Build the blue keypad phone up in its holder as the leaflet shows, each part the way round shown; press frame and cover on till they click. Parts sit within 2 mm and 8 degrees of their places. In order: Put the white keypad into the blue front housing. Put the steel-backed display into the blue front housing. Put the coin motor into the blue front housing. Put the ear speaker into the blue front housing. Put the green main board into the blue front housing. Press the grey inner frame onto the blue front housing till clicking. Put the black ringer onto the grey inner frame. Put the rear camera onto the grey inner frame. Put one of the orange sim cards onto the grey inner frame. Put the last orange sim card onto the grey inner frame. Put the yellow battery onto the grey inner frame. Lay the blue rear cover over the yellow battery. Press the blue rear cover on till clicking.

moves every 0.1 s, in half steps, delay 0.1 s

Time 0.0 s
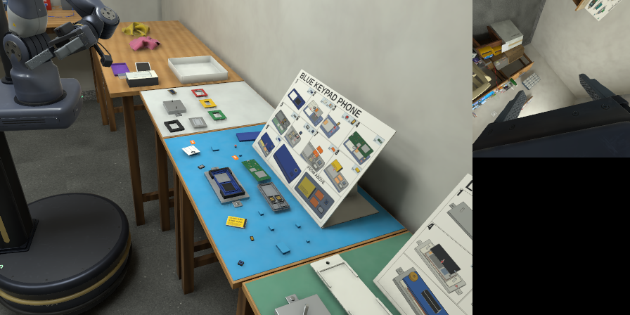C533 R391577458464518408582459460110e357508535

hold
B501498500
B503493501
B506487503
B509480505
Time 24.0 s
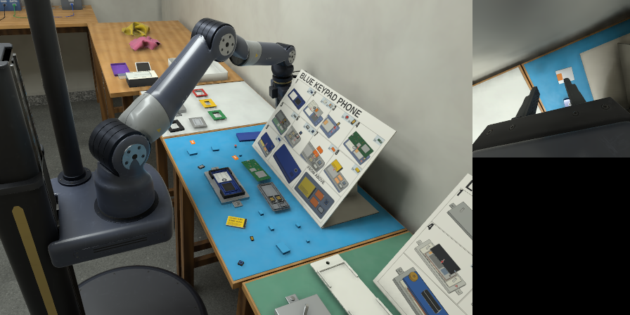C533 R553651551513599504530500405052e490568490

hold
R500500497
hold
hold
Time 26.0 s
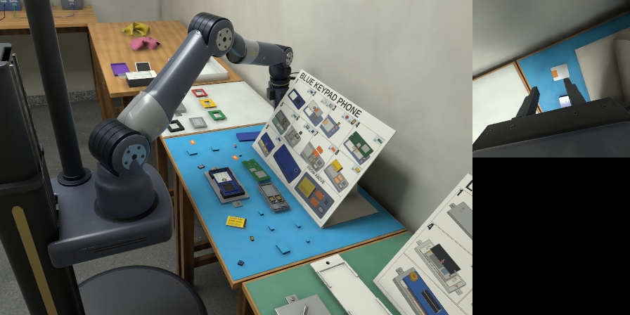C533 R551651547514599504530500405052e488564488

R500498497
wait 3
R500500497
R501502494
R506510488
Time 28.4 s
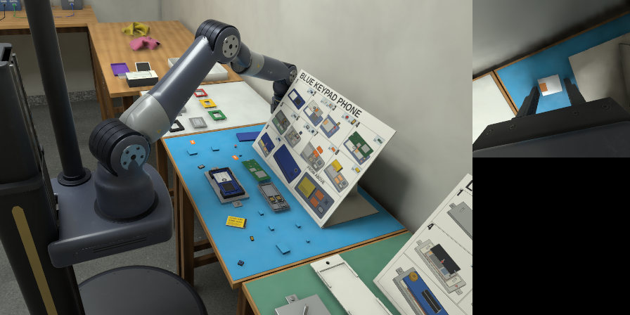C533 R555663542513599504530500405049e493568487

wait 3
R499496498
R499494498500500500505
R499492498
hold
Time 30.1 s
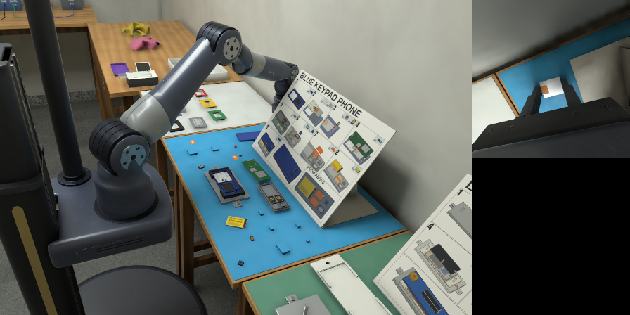C533 R556663543513599504530500405042e493570488

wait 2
R499494496
R496486498
R485464506
R466442514
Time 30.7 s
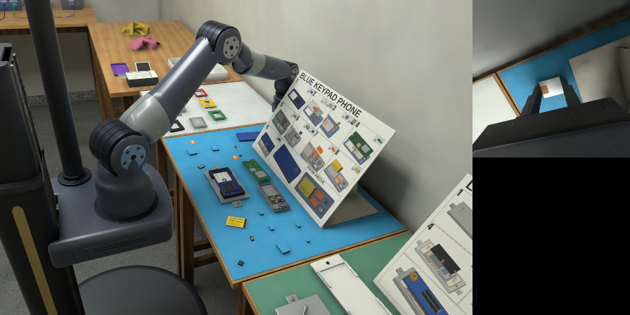C533 R556661543513599504530500405042e493569487

R435440511
R407452499
R396466470
R402478439
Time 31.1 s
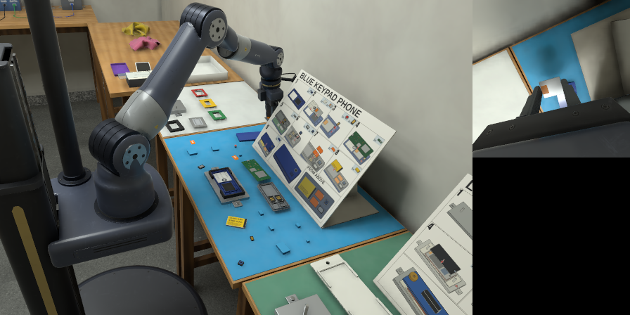C533 R540650544514599504530500405041e484558485

R416488415500498500500
R430494403500496500500
R440498393501496502500
R448502390500496503500
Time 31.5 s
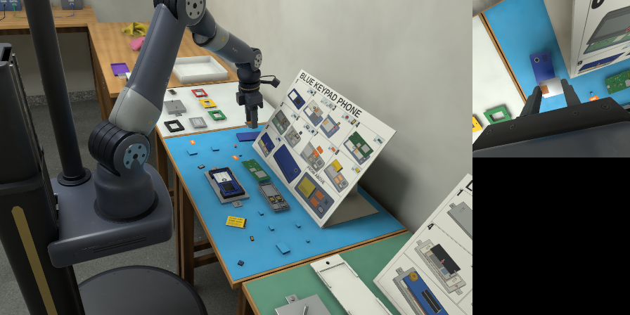C533 R522648525514599505532500405041e471543473

R457504386498496501500
R463504384
R467506382500496500500
R472508383
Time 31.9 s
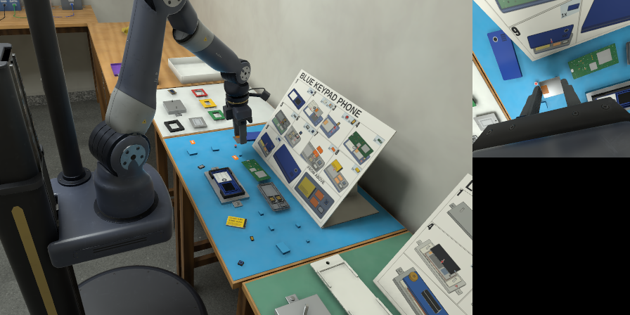C533 R513649500513599505534500406041e462534458

R475510381498496501500
R478510381
R481512382498498501500
R485518384499498498500
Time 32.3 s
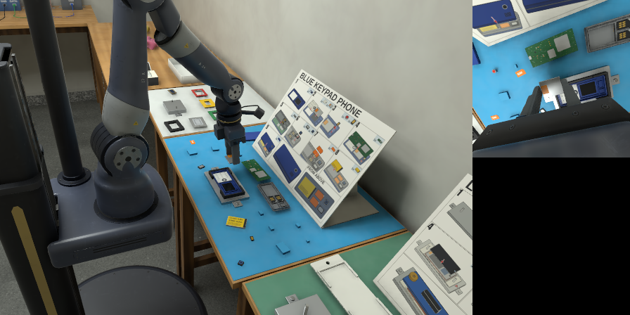C533 R507652474513599506537500407041e454530445

R491524404499498498500
R497528426498498501500
R501524460
R500514486
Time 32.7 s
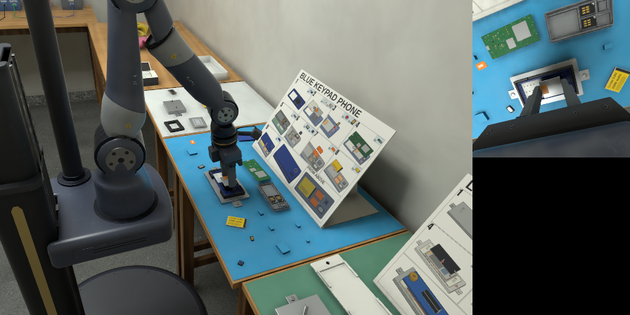C533 R505657455512599506539501408041e453529439

R500506497
hold
hold
hold
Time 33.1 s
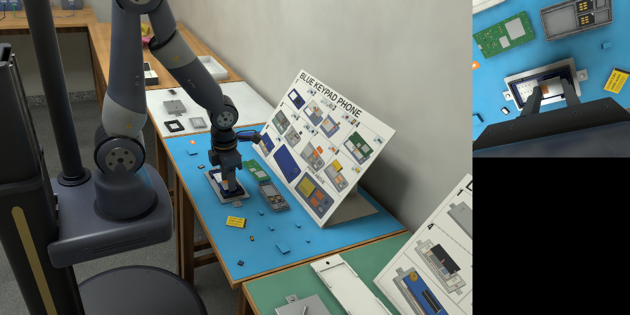C533 R505659455513599505539500408041e455530439

hold
hold
R500500500
R501502502
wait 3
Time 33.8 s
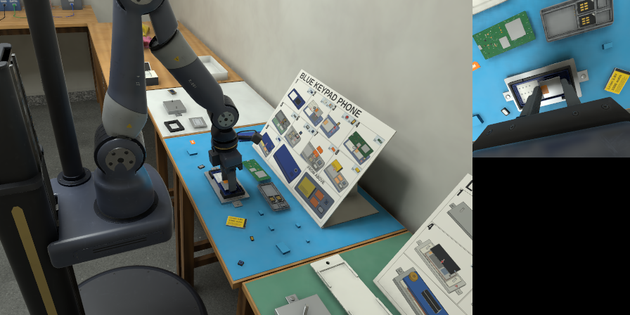C533 R505659455513599505539500408041e456530440

R500502500
R500504500
hold
R500502500
hold
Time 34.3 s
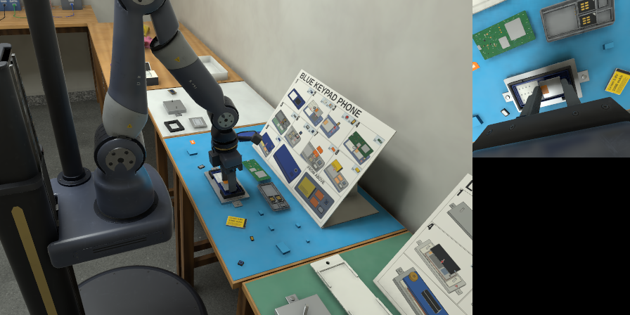C533 R505660455513599505539500408041e456530440

hold
hold
R500500500500500500504
hold
hold
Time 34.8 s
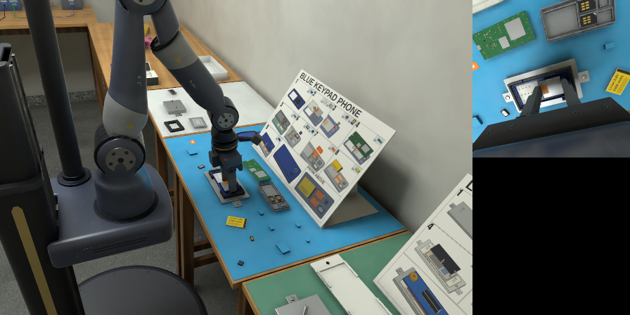C533 R505660455513599505539500408045e457530440

hold
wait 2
R500494497
R500486500
R499462516503500498500
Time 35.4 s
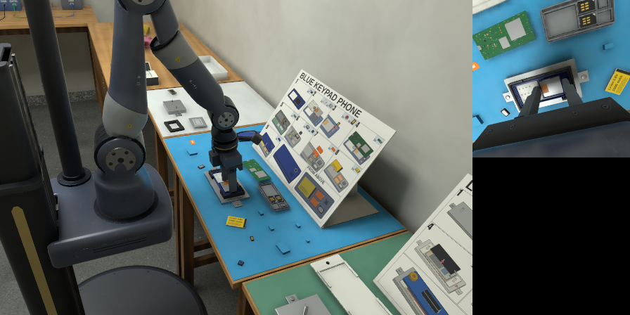C533 R505659455513599505539500408045e456530440

R499442537505500497500
R500442573510500493500
R500456605515498490500
R500474622518498490500
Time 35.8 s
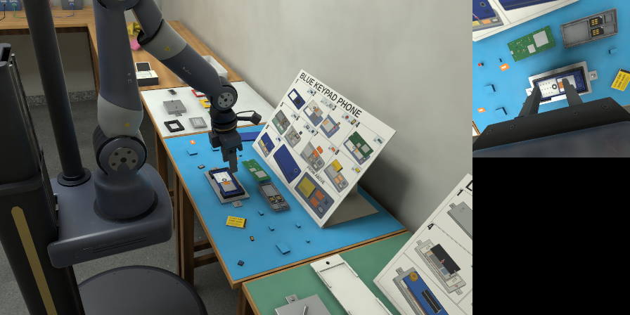C533 R505648467517598511539503408045e446528438

R503488627519498489476
R503502627519498489500
R501512621520500491500
R504522607519500492500
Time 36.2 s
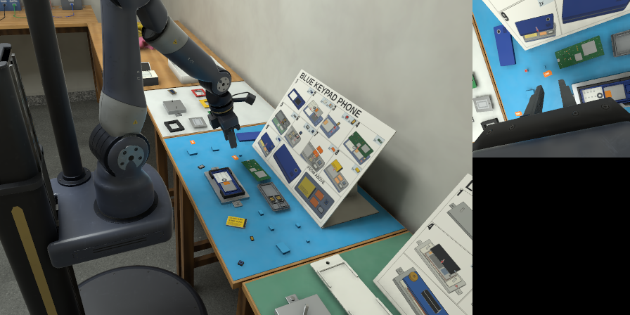C533 R506646494525594523540512409028e448529442

R505526584513498494500
R505522550507498495500
R504512519
R502506503
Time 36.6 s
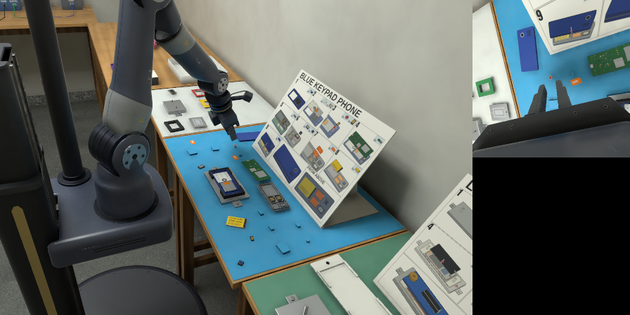C533 R507651510529591530542516411021e455531453

hold
hold
hold
hold
R500500500500500503500
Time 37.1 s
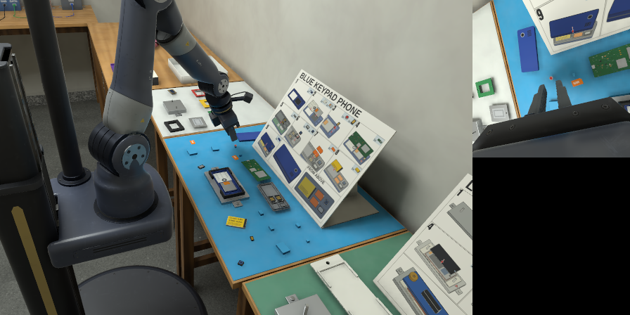C533 R507651510528591530542517411021e456532454

R501502502496500505500
R505510504485500513500
R508518509474500523500
R514526512466500531500
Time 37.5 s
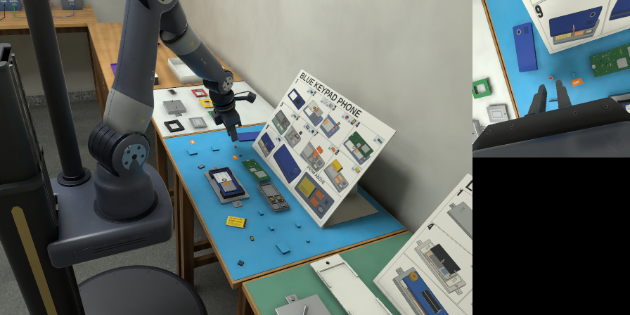C533 R508653511521595523540513409021e458533456

R515532514464500535500
R510536510474500525500
R504532502486500512500
R500520500
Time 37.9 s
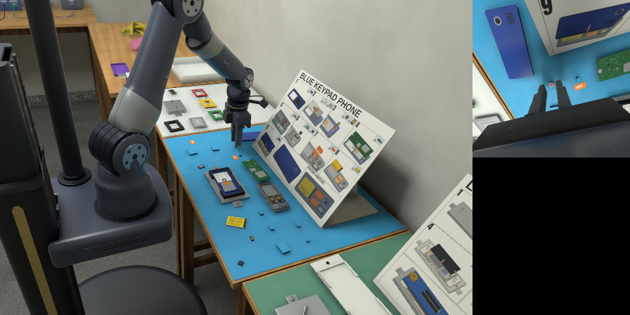C533 R511660514501600501539501408021e470541469

R499508498500500500488
R499502498
hold
hold
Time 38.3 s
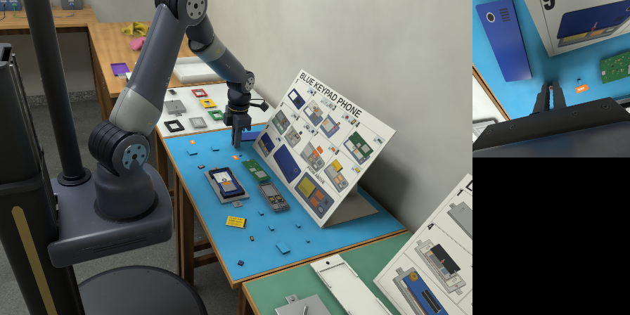C533 R511662514500600500539500408010e472543471

R500498497500500500497
hold
hold
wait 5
R498494497
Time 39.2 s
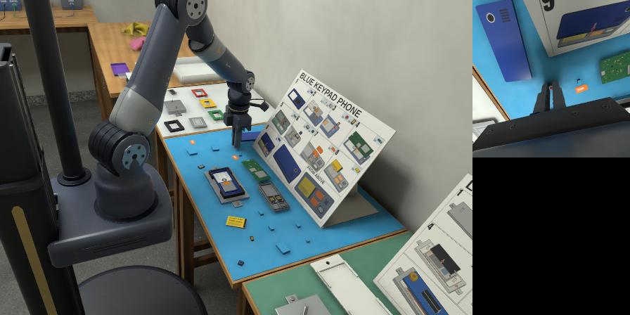C533 R511662514500600500539500408009e472543471

R498486497
R498466487
R498448470
R495444440
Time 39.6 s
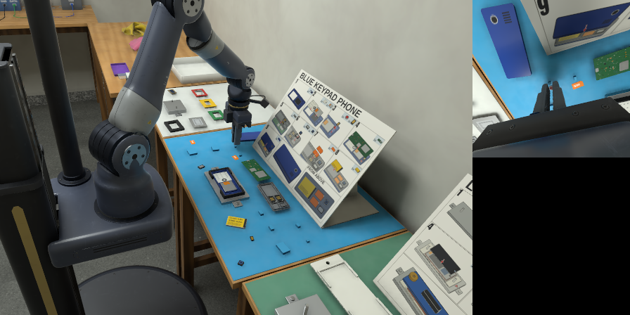C533 R510657512500600500539500408009e470541469

R494454414
R492468398
R491480392
R491490389
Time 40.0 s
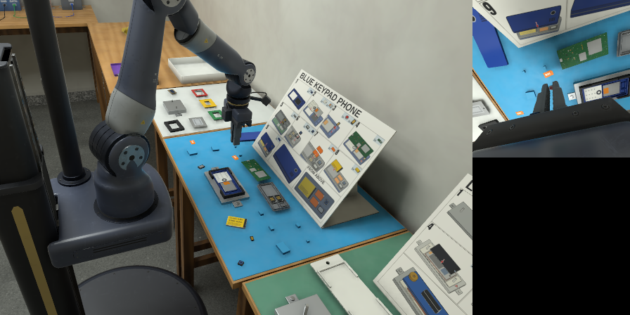C533 R509648493500600500539500408009e462533455

R491498389
R491504389
R491508389
R492516391
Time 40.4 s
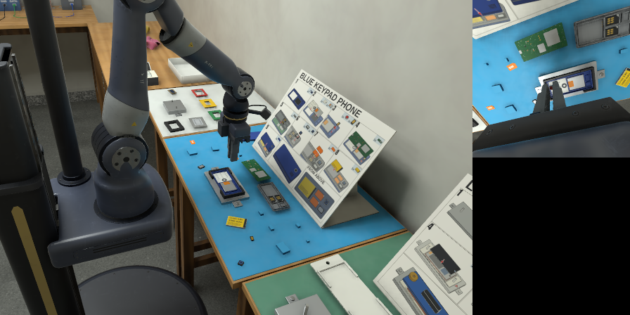C533 R506648469500600501539500408009e455530443

R491524396
R493536417
R496542442
R498532470
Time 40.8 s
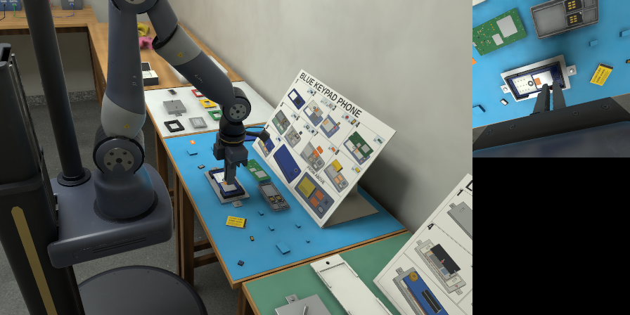C533 R505655449500600501539501408009e454529438

R500514490
R499506498
hold
hold
